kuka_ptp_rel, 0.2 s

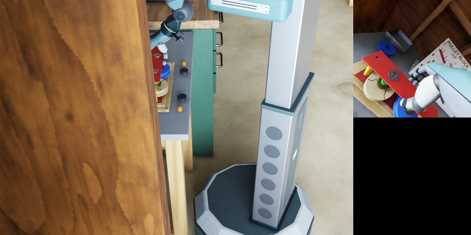R joints -19 71 131 -59 -8, 386 125 973, 3 -8 -100, 90 43 0, 45, tips 15 16 124, 24 76 125, 6 76 126. Torso joints 966. Base. Camera -408 1299 1847, 40 -66 -63, -87 -48 -6

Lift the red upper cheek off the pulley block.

PTP_REL {A1 0.05, A2 -1.71, A3 2.40, A4 -0.70, A5 -0.04}
GRIP(30.1)
